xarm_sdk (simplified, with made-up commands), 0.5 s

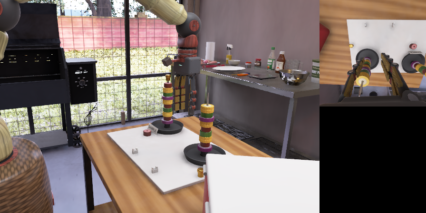R 661 -93 213, 0 0 -100, -3 100 0, 57. Camera 117 -834 487, 49 82 -29, 86 -51 1
arm.set_servo_cartesian([660.8, -92.7, 213.0, 179.7, 0.2, -178.3])
arm.set_gripper_position(366)

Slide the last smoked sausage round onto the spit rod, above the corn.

arm.set_servo_cartesian([654.6, 15.3, 160.6, 179.9, -0.6, -174.1])
